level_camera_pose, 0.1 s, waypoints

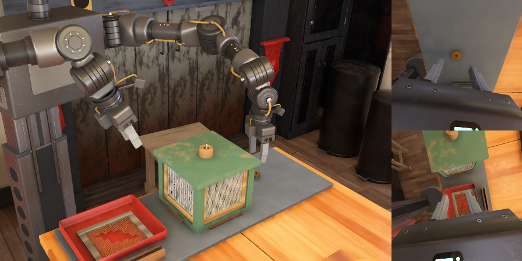R -149 519 950, 34 91 25, 59 0 -81, 40. L 217 712 1214, 2 100 -1, 37 -1 -93, 60. Base. Camera 1714, 1 46 89, 100 -2 0
R463630487534591525559500419040 L554678554502600499537499407060 B500500500

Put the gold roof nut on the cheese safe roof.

L554681554500600500542500409060
